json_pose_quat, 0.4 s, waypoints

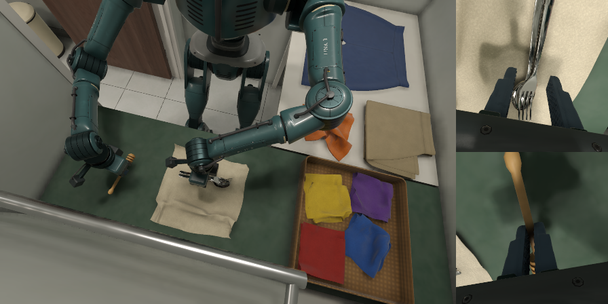R 504 -259 843, 1 1 -100, -22 -97 -1, 7. L 471 13 849, -1 0 -100, -100 7 1, 37. Base. Camera 638 89 1530, -36 -2 -93, -17 99 5
{"right": {"position": [0.504, -0.259, 0.843], "rotation": [0.005, -0.994, 0.112, -0.004], "gripper": 0.007}, "left": {"position": [0.471, 0.013, 0.849], "rotation": [0.002, 0.683, -0.731, -0.005], "gripper": 0.037}, "base": [0.000, 0.000, 0.000]}

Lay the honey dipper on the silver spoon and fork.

{"right": {"position": [0.494, -0.203, 0.857], "rotation": [0.005, -0.995, -0.099, -0.003], "gripper": 0.000}, "left": {"position": [0.459, 0.061, 0.860], "rotation": [0.001, 0.676, -0.737, -0.003], "gripper": 0.040}}
